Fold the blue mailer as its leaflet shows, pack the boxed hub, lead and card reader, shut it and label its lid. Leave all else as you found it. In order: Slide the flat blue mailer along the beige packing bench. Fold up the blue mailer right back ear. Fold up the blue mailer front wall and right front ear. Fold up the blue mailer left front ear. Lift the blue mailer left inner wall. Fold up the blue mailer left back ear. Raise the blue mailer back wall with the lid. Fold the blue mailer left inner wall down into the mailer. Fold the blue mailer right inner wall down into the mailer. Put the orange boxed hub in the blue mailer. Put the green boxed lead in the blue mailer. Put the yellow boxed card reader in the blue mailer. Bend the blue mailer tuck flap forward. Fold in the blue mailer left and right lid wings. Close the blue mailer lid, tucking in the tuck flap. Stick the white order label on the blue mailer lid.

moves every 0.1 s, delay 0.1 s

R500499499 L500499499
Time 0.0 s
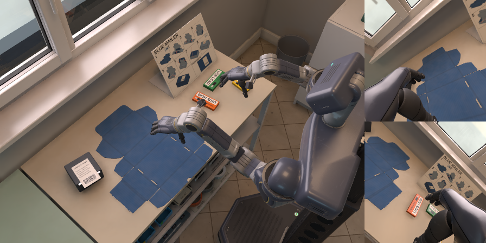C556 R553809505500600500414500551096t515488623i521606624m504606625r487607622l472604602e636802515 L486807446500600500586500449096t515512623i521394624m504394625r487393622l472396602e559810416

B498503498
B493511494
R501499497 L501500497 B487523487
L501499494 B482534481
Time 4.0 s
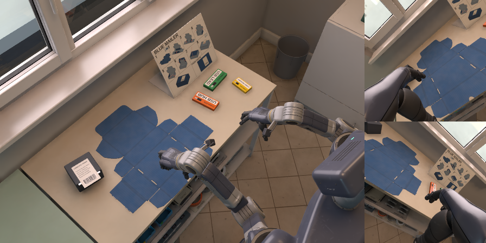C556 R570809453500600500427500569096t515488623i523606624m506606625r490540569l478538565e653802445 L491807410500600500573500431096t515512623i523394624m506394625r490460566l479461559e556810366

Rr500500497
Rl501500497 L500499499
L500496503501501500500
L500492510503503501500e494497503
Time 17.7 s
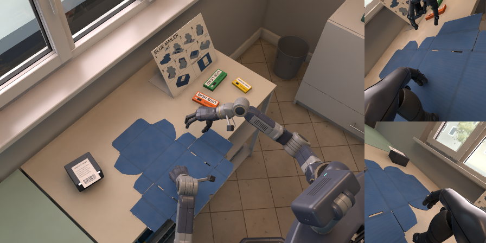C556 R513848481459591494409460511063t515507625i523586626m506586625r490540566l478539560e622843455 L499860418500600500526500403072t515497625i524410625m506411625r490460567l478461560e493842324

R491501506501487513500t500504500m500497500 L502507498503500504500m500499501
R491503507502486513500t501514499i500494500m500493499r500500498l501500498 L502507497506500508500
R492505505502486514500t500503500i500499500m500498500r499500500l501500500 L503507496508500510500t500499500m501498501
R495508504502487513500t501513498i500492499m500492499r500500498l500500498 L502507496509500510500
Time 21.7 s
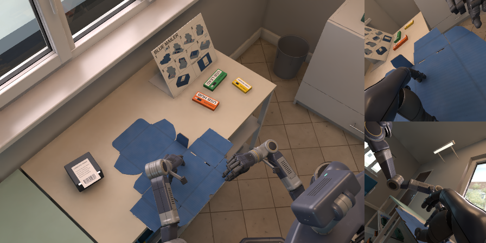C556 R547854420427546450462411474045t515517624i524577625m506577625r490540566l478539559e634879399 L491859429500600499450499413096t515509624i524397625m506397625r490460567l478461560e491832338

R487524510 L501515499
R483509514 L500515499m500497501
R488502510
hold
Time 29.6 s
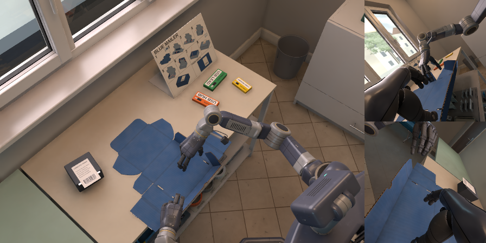C556 R507848437500600500425500434091t515494624i524600626m506600626r490540566l478539559e596824455 L498840382510576564487565425058t515491625i524416626m506420625r490460566l479461559e529873299

R495524497t500497500i500503500m500504500 L525521516503498499500t500491500m500505500
R497521499 L515518523t500497500i500504500e519507508
R498517499 L507512520t500496500i500505500
R500515499e502505499 L502506509t500497499i500503499m500502499
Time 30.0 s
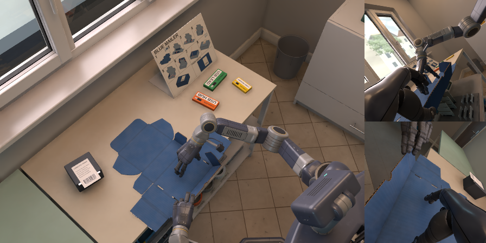C556 R505858436501600500425501434096t515491624i524602626m506603626r490540566l478539559e595829453 L505847391510574566489567426046t515484625i524422626m506424625r490460566l479461559e540877303

R501513499 Lt501486498i499507499m500507498r500499498l500500498
R502513499 Lt500497500i500502500m500501500r500500501l500500501
R501515500 Lt500503501i500500501m500497501r500500501l500500501
R501514500 Li501498500
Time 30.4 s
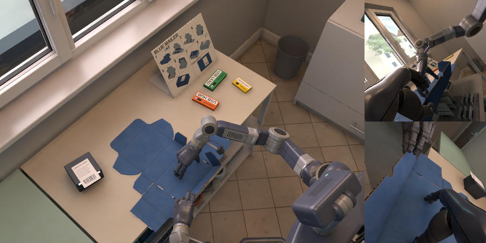C556 R505860436498600499425498434096t515490624i524601626m506603624r490540566l478539559e597830453 L506847391510574566489567427036t515477624i523426625m506427625r490460566l479461559e540877303

Ri500502499
Lt500501500
Ri500503499
Ri500504498m500502502
Ri500505498
Rt500502500 L498499500
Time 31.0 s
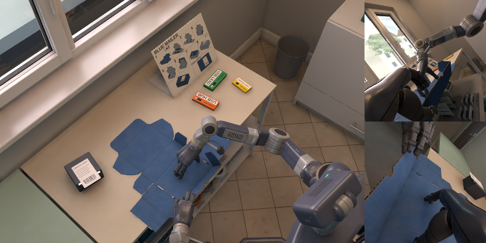C556 R505860436498600499425498434096t515489623i524601626m506602624r490540566l478539559e597831453 L506848391510574566489567426043t515482625i524425625m506424625r490460566l479461560e540877303

R502514500t500502501i500506498
Rm500503503
Rt500503501i500505498
Ri500501500
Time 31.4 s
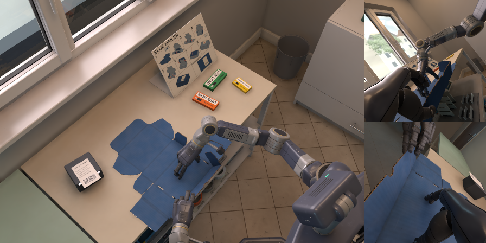C556 R505860436497600499425497434096t515490624i523604625m507602625r490540566l478539559e597831453 L505847391510574566489567426043t515482625i524425625m506424625r490460566l479461560e539877303

Rt500503501i500499500m499504502 L497502499
L483507493
Rm499504501 L468511488500501500500
L464507496499505500500
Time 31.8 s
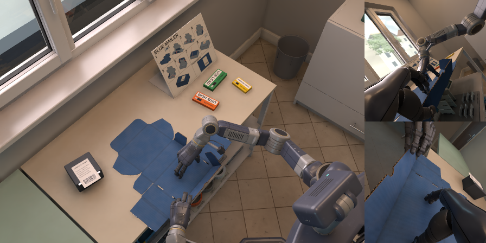C556 R505860436497600499425497434096t515491624i523603625m506603626r490540566l478539559e597831453 L501849389510574566488567426043t515482625i524424625m506424625r490460566l479461560e539876303

L468500508498508500500
L478492521497512501500
L488486531496514502500t498500499
Rm499505500 L501487535496515502500t498499499
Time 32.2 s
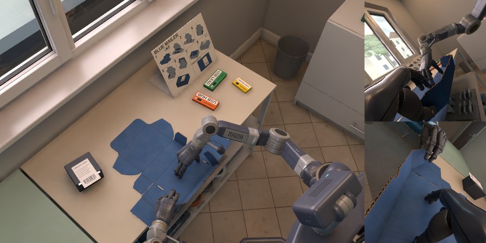C556 R505860436497600499425497434096t515490624i523603625m506602626r490540566l478539559e597831453 L489847396520578560475563427045t516484625i524425625m506424625r490460566l479461560e514865303

L512491534497515501500t498498499e466476520
Rm499505501 L521497530497514501500
L526502525497514502500t499497500
L528507517497513502500t499497500
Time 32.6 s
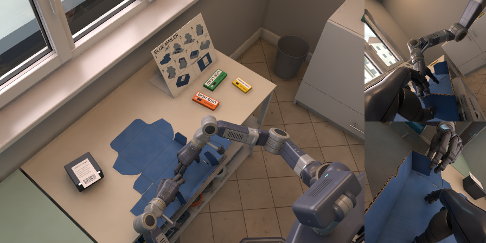C556 R505860436497600499425497434096t515490624i523603625m506603625r490540566l478539559e597831453 L496845407530581551459559430045t515484624i524425625m506424625r490460566l479461560e504858309

Rm499506501 L527510509498511502500
L522510503499509501500t500498500
L516508500499507501500t501498500
L508505499
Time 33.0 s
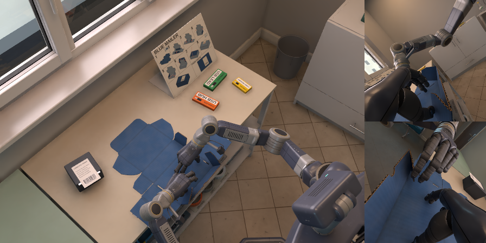C556 R505860436497600499425497434096t515491624i523603625m506603625r490540566l478539559e597831453 L506849411535583543447556436042t513481624i524425625m506424625r490460566l479461560e503857315

L499501500t502499500
L481492500
L464485498t502501500
L459487486e483480498
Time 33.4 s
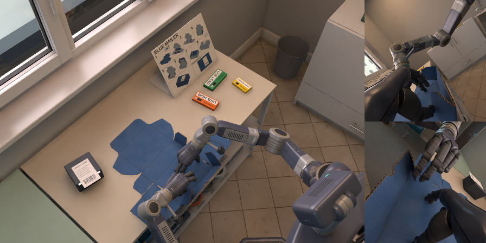C556 R505860436497600499425497434096t515491624i523603625m506603625r490540566l478539559e597831453 L500846410536583542446555437041t515480624i524425625m506424625r490460566l479461560e500853317

L462492474t500502500i500499500e488486488
L467494463501498499500e496495481
Rm499506501 L472495458502495498500t499503500i500498500m500498500e503502476
L474499456503493498500e508507474
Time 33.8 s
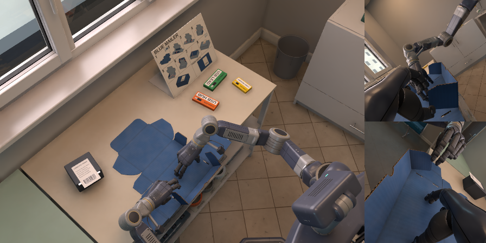C556 R505860436497600499425497434096t515491624i523603625m506603625r490540566l478539559e597831453 L486843396535582545449557436044t515483624i524423625m506424625r490460566l479461560e498850309

L473503455504492497500t500503500i500498500m500497500e510509475
L472511457504492497500e512510478
Rt501502500 L471520460504492497500t500502500i500498500m500498500e513510481
Rm499507501 L473527464504491497500e514510484
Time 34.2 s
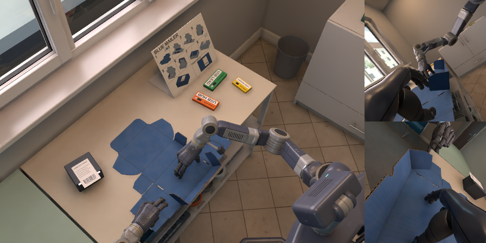C556 R505860436497600499425497434096t515491624i523603625m506603625r490540566l478539559e597831453 L475846379533578554458563434049t515485624i524422625m506421625r490460566l479461560e502854301

L477532469504491497500t500502500i500498500m500499500
Rt501503501m499507502 L490537487504492497500m500499500
L505537505503494498500
L514523517501497499500
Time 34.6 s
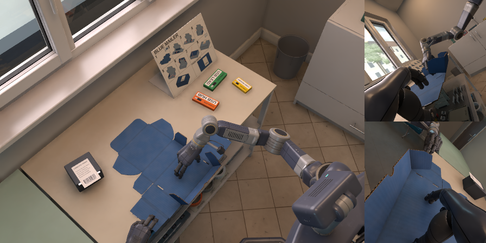C556 R505860436497600499425497434096t515490623i523603625m506603626r490540566l478539559e597831453 L468860370529572563470569434053t515487624i524420625m506420625r490460566l479461560e509859296

Rt501504500 L516507520
Rm498507500 L511500514
R501515499
Rm498507500
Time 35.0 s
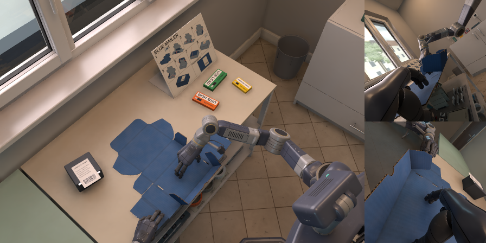C556 R505860436497600499425497434096t515491623i523603625m507604626r490540566l478539559e597831453 L474864377528572563471569434053t515487624i524420625m506419625r490460566l479461560e515865299

hold
Rm498506500
hold
L499501500
Rm498505500
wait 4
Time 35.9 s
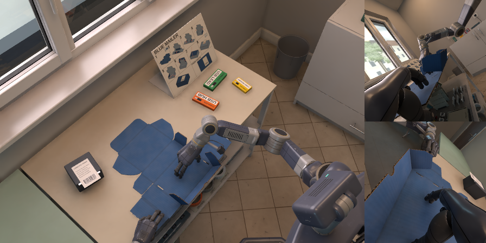C556 R505860436498600499425498434096t515491623i523603625m506604625r490540566l478539559e597831453 L474864377528572563471569434053t515487624i524420625m506419625r490460566l479461560e515865299

Rm498504501
L500497500
Rt500504501 L500480503499500500500e493494497
L501461508498501501500e485488497
Rt500504501m498504501 L502453513498501501500e479484501
Rm498504501 L504454518497501501500e478482505
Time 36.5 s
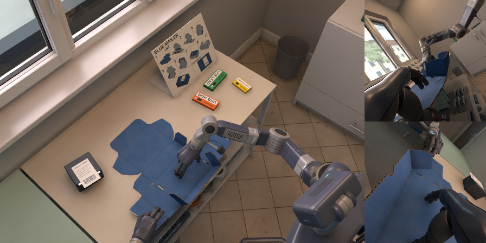C556 R505860436498600499425498434096t515491623i523603625m506604625r490540566l478539559e597831453 L474853379528574562470568433054t515488624i524420625m506419625r490460566l479461560e509860298

L508456523497502502500e477480508
L511459527497502502500
L515465531497502501500t500498501
L519471534497502501500
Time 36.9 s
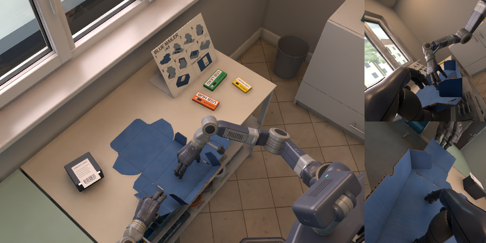C556 R505860436498600499425498434096t515491623i523603625m506603625r490540566l478539559e597831453 L477836387528577558467564431055t515489624i524420625m506419625r490460566l479461560e501854301

Rm499504502 L525478537497502502500t500497500
L529485538497501502500t499496500e490488518
L531494538498501502500e493492518
L531502538498502502500e496495520
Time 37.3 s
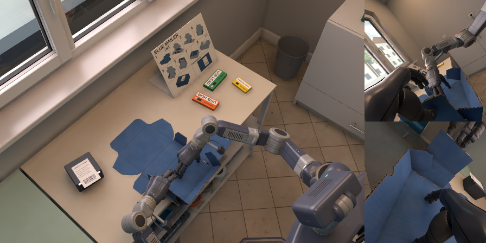C556 R505860436497600499425497434096t515491623i523603625m506604625r490540566l478539559e597831453 L489825405527581552463559428054t515488625i524420625m506419625r490460566l479461560e494846312

L530510537497502501500
L526514533497501501500t500497499
L516510520499501501500t501497499
L503503504
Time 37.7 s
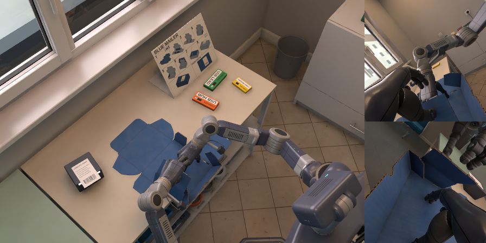C556 R505860436497600499425497434096t515491623i523603625m506603625r490540566l478539559e597831453 L500829419527584548460555427054t514488625i524420625m506419625r490460566l479461560e494845319

L487495485
L475489470
Rm498504501 L469487463e495492479
L468490463e495491479
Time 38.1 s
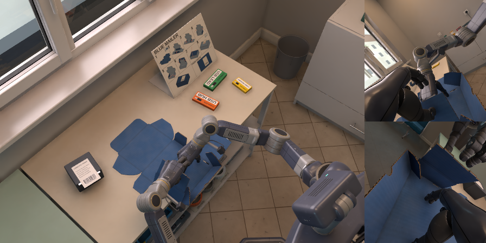C556 R505860436497600499425497434096t515491623i523603625m506604626r490540566l478539559e597831453 L496827414526584548459555427051t515485624i524420625m506419625r490460566l479461560e494845316

L467497462t501501501e497495481
L468503462e500499482
R500512499m499504500 L470507461t500502500e502501482
R500508499 L471509461500499499500e504502481
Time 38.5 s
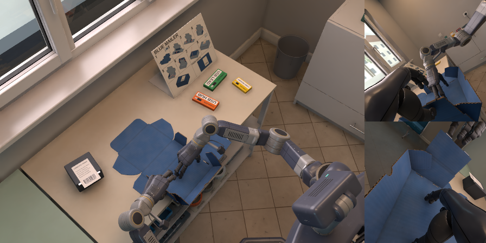C556 R505860436497600499425497434096t515491623i523603625m506604626r490540566l478539559e597831453 L483825397526583548459555427052t515486625i524420625m506419625r490460566l479461560e493843307

R501498499 L471509462502497499500e504502482
R501489499502502496500t500505502i500498501m499501501 L469507466503496499500e504501485
R501488496501508498500t500501501m500498500 L466509478503495498500e500497494
R503492494501514500500t500501501i500496501m501496500 L464513493504495499500e496494504
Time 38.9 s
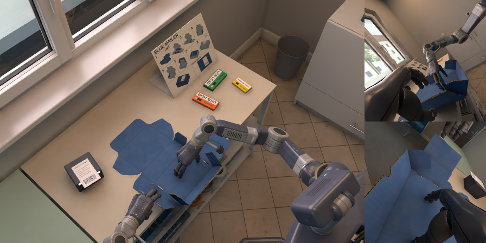C556 R505858436500600500424500435095t515495624i523603625m505607626r490540566l478539559e596829453 L469829381526582552463558427053t515488624i524420625m506419625r490460566l479461560e495844300

R504498495500518500500t500500499i500497500m501497500 L465517510504496499500e493492513
R503499495500519500500t500503500i500498500m501496500 L467520521503495499500
R502499494500518500500t500502499i500497499m500496499 L467521526503495499500
R502499493500518500500t500503500m500496500 L468520527504495499500
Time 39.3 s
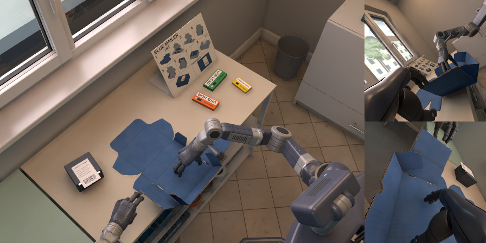C556 R506856433501600500409501458088t515497625i523598626m506601626r490540566l478539559e601831455 L451837385524577559471564429053t515488624i524420625m506419625r490460566l479461560e491840307

R503499494500518500500i500497500m500495500e506501502 L473520530504495499500
R503499494500518501500t500504500m500497500l501500500e504499502 L481520534503495499500
R503499494500519501500t500518501i500491501m500491500r500500498l501500499e502499501 L496516538503494499500
R502499494500518500500t500504500i500496500m500495500r500500501l501500500e499499500 L511513539504494500500
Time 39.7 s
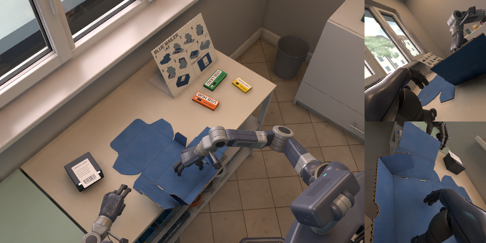C556 R506856431500600500402500481081t515500625i523595626m506596625r490540566l478539559e602831456 L441845396522573564476568431053t515488624i524420625m506419625r490460566l479461560e489835317

R502499494500515500500m500496500r500500501 L518510534504495500500
R502499495500512500500t500503500i500499500m500496500r500501500l500500499 L517506527503497499500
R502500497500507500500t500512499i500496500m500494499r500500497l500500497 L511502515
Rt500499500i500501500m500499500r500500501l500500501
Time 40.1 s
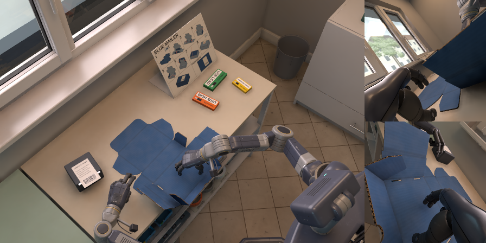C556 R507856429500600500400500506065t515509625i523589626m506588625r490540565l479539558e602830455 L446850412519570569482572433053t515488624i524420625m506419625r490460566l479461560e493844322

Rt500492499i500502499m500503500r500500501l500500502
Rl500500502
hold
hold
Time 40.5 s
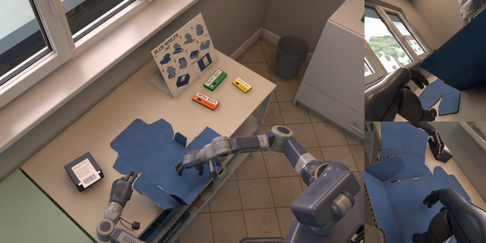C556 R507856428500600500400500507070t515505624i523590625m506589625r490540566l479539559e602830455 L446850412519570569482572433053t515488624i524420625m506419625r490460566l479461560e493844322

L502499500
R502499500 L503499500
hold
hold
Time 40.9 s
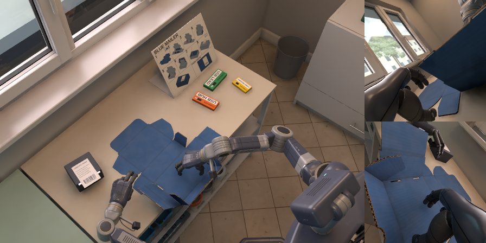C556 R507856429500600500400500507071t515504624i523590625m506590625r490540566l479539559e602830455 L447849412519569569482572433053t515488624i524420625m506419625r490460566l479461560e494844321

hold
R501508500 L501500500
R502515500 L501502500
R502513500502500503500 L502503500
R502507499505500506500 L502503500
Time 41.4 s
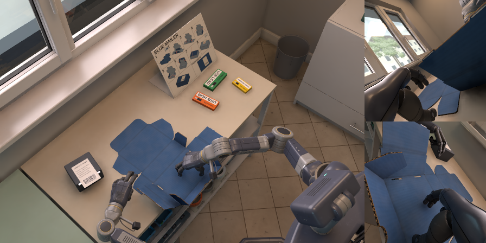C556 R507859429500600500400500507071t515504624i523590625m506590625r490540566l479539559e603832455 L447850413519569569482572433053t515488624i524420625m506419625r490460566l479461560e494844321

R504506498507500508500 L501502500
R504506498509500510500e515512500 L500503500500499500500
R504506498509500511500t500500501m500501501e515513499 L500503500
R503507498508500510500e514514498 L501503501
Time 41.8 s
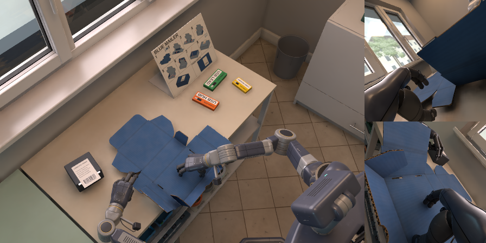C556 R508859428488599510401487506072t515503624i523590625m506589625r490540566l479539559e607836455 L447851412518569570482572433053t515488624i524420625m506419625r490460566l479461560e494845322

R502507499504500506500m500502501 L506503508
Rt500501500 L510502515e501501504
R501508502499500499500m501503501 L514498518497501501500
R500508502498500497500 L516493517495503502500
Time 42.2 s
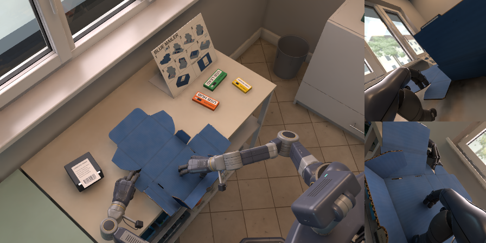C556 R508859428478596517403477505071t515503625i523590625m506589625r490540566l479539559e610839455 L449853416518569570483572433053t515488624i524420625m506419625r490460566l479461560e495846322

R499509502496500495500 L519485512491504503500
R499510502494500493500 L521478509488505504500
R499511502493500492500m501503501 L522479515487506505500t501498500
R499511502493500491500 L521485523486506505500
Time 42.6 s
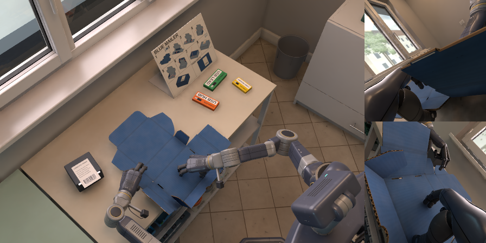C556 R508859428485598512401484506071t515503624i523590625m506589625r490540566l479539559e608837455 L457847421519578559476562425054t514489624i524420625m506419625r490460566l479461560e493842324

R499512502493499491500m501503501 L520493528487506505500
R499513502493499491500 L519500529488505505500t501497501
R500514501494500493500 L519508528489505505500e499478527
R501514501495500494500m501504502 L517513526489505505500
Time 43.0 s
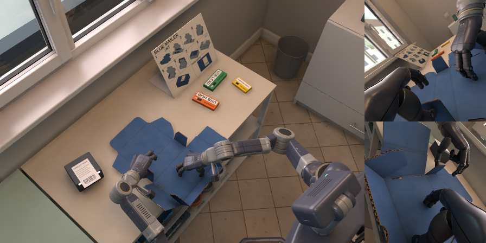C556 R507860429499600501400499507072t515503624i523590625m506589625r490540566l479539559e603833455 L466845433517591538463542417054t515488625i524420625m506419625r490460566l479461560e490829336

Rm501505502 L515519523490505505500
L513523520490505505500
Ri500500501 L508520513492503504500t500498499
Rm500506503 L503512506496502503500t500497499i500502500m500503500
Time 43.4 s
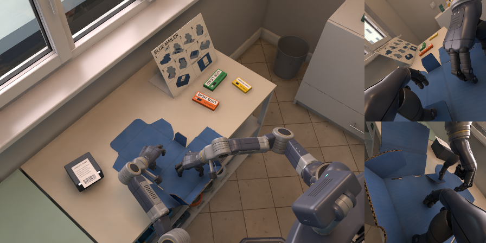C556 R507860429500600498400500507071t515504624i523590625m507588624r490540566l479539559e603833455 L472853442512597523455526415053t515487625i524420625m506419625r490460566l479461560e493823348

L496498498t500496499i499503500r500500499
Rm500507503 L491486491t500492499i499505500m500505499r500500497l500500498
L487482485498500501500t500488499i499507500m500506499l501500497
Ri501500499 L486486483495500503500t500493499r500500497
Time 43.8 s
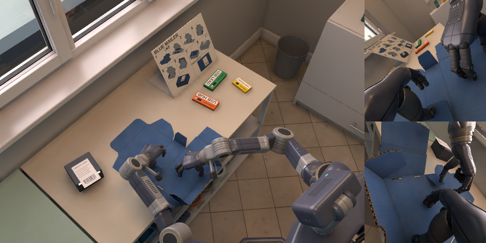C556 R507860429499600499400499507071t515504624i523590626m507588625r490540566l479539559e603833455 L470851440511597520453523415042t516480624i523424625m506424625r490460564l479461558e492820347

Rm500508502 L485491482493500504500t500492499i500506499m500506499r500500497l501499497
Rm500508503 L485495481493500504500t500497500m500504500r500500497
Rm500509502 L487498483494500504500t500494499i500505499m500505499r500500497l500500498
Rm500509503 L489501486495500504500t500498500i500503500m500503500r500500497l500500498
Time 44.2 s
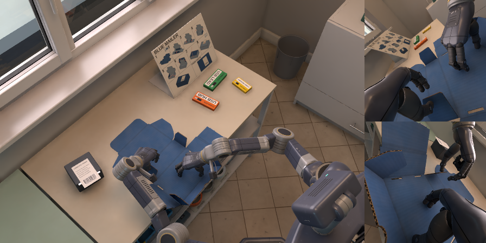C556 R507860429499600499400499507070t515504624i524590625m506589625r490540566l479539559e603833455 L464848433506599512452513413027t516472623i523430624m506430624r490460561l479460555e490816346

L492502489497500505500t499504501i501499501m500500501r500500506l500501505
Rm500510503 L494502491498500506500t500503501r500500506e495499488
L495503492499500506500t500497500i500501500m500502500r499499503l500500503e494500490
L495502493499499505500t500502500i500499500m500500501r500500502l500500501
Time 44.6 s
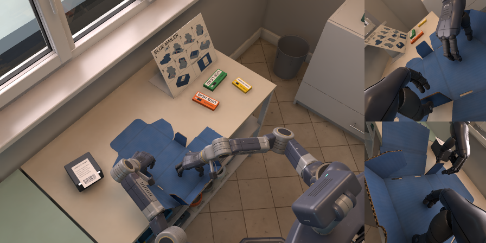C556 R507860429499600499400499506070t515504624i524590625m506589625r490540566l479539559e603833455 L460848427497600506452504413027t515473623i524431625m506431625r490460565l479461559e488816341

Rm500511502 L497502496499499503500t500497500i500502500m500502500r499500500
Lt500502501r500500501
Lt500499500i499500500
Rm500512502 Lt500494499i499502500m500504499r500499498l500499498
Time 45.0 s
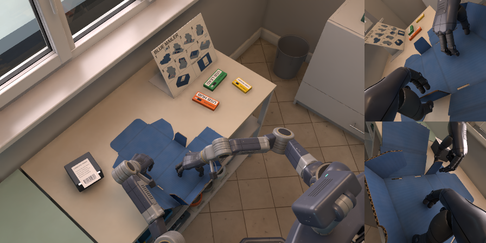C556 R507860429499600499400499506070t515504624i524590625m506589625r490540566l479539559e603833455 L459849425493600505452501412024t515471624i524433625m506433625r490460565l479461559e487816339

Rt500499500 Lt500497500i500503500m500504500r500500501l500500501
Lm500504501r500500501l500500501
Rm501512502 Lt500499501i501503500m500503501
Li500503500m500505500
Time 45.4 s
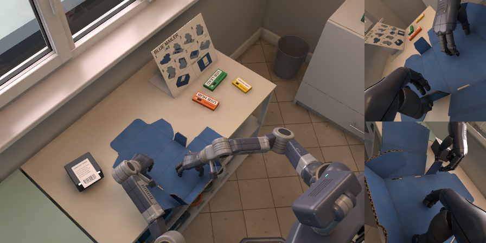C556 R507860429499600499400499506070t515504624i524590625m506589625r490540566l479539559e603833455 L459849425493600505452501412017t515468624i523435625m506438625r490460566l478461560e488816340

Rm501513502 Lt500497501i500504501m500506500
Lt500496500i500504500m500505500
Rt501499500 Lt500495500i500505500m500505500
Rm500514502 Lt500495500i500506500m500506500
